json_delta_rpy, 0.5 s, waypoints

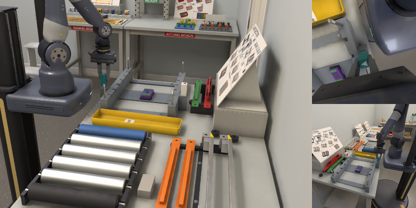R 223 151 128, 0 0 -100, -100 1 0, 26. Base. Camera 704 -1260 666, -15 90 -42, 98 17 3

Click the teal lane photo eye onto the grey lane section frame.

{"arm": {"position": {"x": -0.2, "y": -0.5, "z": -4.7}, "rotation": {"roll": 0.0, "pitch": 0.0, "yaw": -0.1}, "grip": 0.00}}
